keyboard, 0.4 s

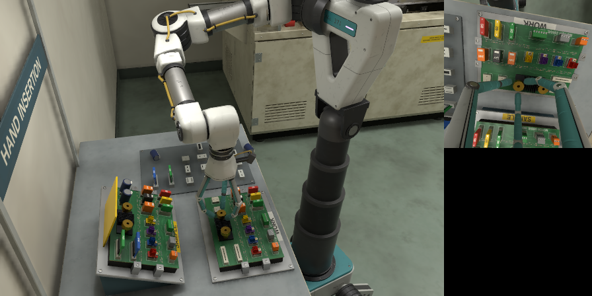R -9 827 778, -1 100 -2, -19 -2 -98, 32, tips 0 -22 199, 20 11 200, -20 12 199. Base. Camera 892, 0 61 79, 100 1 0

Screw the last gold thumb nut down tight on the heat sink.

> x10 thumb 0 4 0 index -4 -2 0 middle 4 -2 0
